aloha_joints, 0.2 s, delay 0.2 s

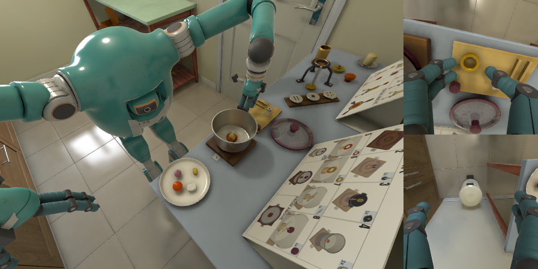R joints 10 127 30 100 -54 92 119, 426 -368 1053, 0 0 -100, 0 100 0, 126, tips 0 -75 146, 12 74 147, -12 74 147. L joints 122 93 -90 125 -76 81 155, 420 277 914, 1 0 -100, -15 99 0, 43, tips 0 31 146, 12 -30 146, -12 -29 147. Torso joints 389. Base. Camera 683 -198 1422, -47 40 -79, 69 72 -5
[2.131, 1.619, -1.577, 2.177, -1.330, 1.416, 2.704, 0.34, 0.000, 0.031, 0.146, 0.012, -0.030, 0.146, -0.012, -0.029, 0.147, 0.170, 2.219, 0.516, 1.752, -0.947, 1.602, 2.070, 1.00, 0.000, -0.075, 0.146, 0.012, 0.074, 0.147, -0.012, 0.074, 0.147, 0.389, 0.000, 0.000, 0.000]

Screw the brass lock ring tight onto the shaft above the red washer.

[2.124, 1.620, -1.578, 2.181, -1.338, 1.408, 2.709, 0.34, 0.000, 0.030, 0.145, 0.012, -0.029, 0.146, -0.012, -0.029, 0.147, 0.170, 2.220, 0.516, 1.753, -0.947, 1.602, 2.070, 1.00, 0.000, -0.075, 0.146, 0.012, 0.074, 0.147, -0.012, 0.074, 0.147, 0.389, 0.000, 0.000, 0.000]
